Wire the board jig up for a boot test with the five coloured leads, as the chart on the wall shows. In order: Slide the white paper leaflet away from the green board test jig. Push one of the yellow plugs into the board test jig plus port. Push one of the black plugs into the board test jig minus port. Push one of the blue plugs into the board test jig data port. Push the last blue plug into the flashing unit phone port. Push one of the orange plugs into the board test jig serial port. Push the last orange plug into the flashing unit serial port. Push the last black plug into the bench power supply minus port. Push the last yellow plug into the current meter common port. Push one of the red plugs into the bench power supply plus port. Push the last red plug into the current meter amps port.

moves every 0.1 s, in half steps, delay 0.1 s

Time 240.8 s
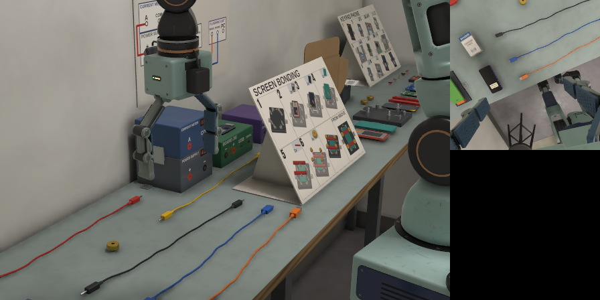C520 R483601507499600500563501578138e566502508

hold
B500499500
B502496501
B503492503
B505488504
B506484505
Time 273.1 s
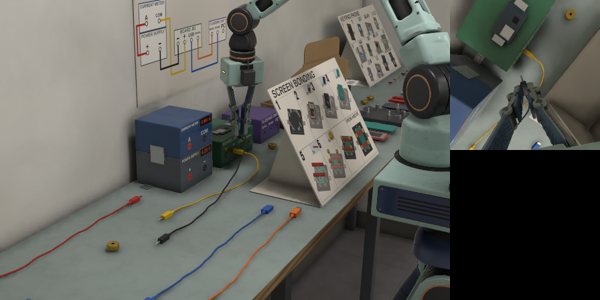C520 R509638668497600507588500547011e579521633

R499524508501444502500
R502524509500444500500
R503538510500450500500
R505558516500462500500
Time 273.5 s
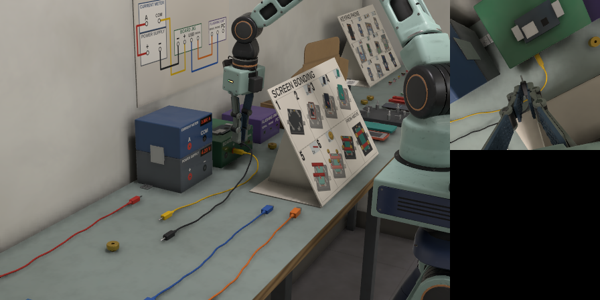C520 R509644670494600505561500579011e581526639

R505562516500476500500e500540538
R504548515e498530527
R502528509
hold
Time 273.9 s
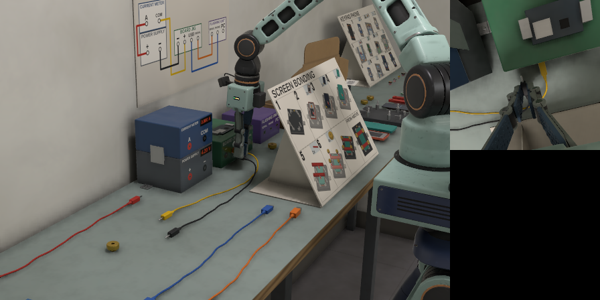C520 R510655673493600504549500587011e580533645

R500502500
hold
hold
hold
R497498500499500498500
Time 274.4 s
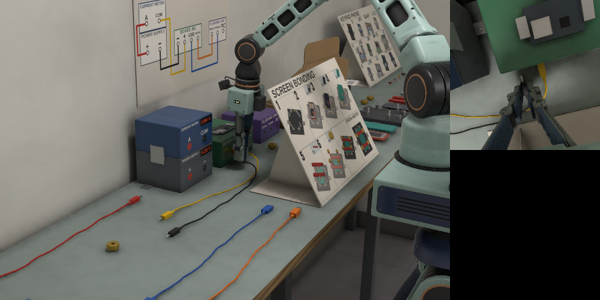C520 R510656673493600504549500587011e580533645

R494498502498500497500
R492498503496498495500
R491496505496498495500
R492496503498500494500
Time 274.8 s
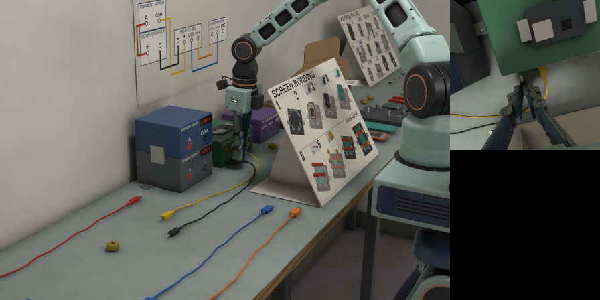C520 R509656674496600502548500588011e578535646

R492496503498500494500
R491496505499500496500
R492498506
R492500506499500498500
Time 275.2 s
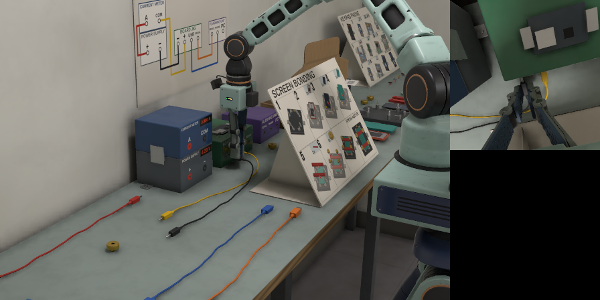C520 R507655675499600501549500587011e576537646

R491500505
R489500506
R485500507
R500500500500500500500
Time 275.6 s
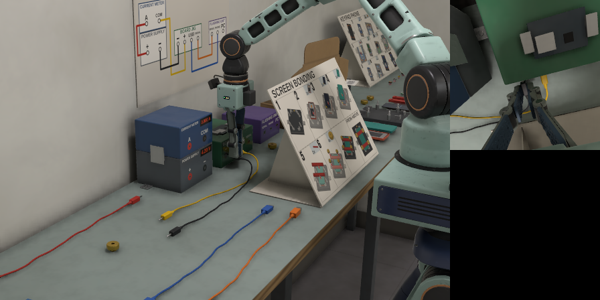C520 R506655675501600499549500587011e574539647

R500500500501500502500
hold
R498500501501500502500
hold
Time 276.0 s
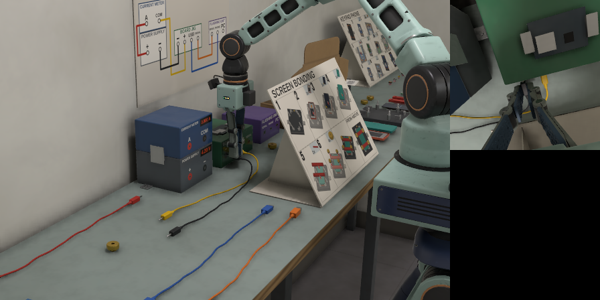C520 R506655675501600500549500587011e575538647

hold
hold
R500500500501500502500
R502502499
R500502500
